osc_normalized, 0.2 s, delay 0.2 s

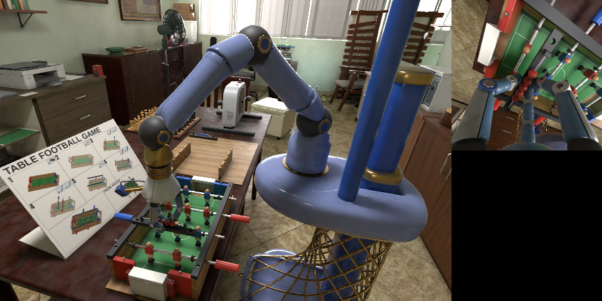R 409 397 148, -1 4 -100, 3 -100 -4, 8, tips 0 -17 146, 6 8 143, -6 8 143. Base. Camera 131 840 620, 23 -86 -45, -96 -27 3

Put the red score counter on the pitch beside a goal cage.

[-0.010, 0.128, -0.086, 0.000, 0.000, 0.000, 1.00, 0.000, 0.000, 0.000, 0.000, 0.000, 0.000, 0.000, 0.000, 0.000, 0.000, 0.000, 0.000]
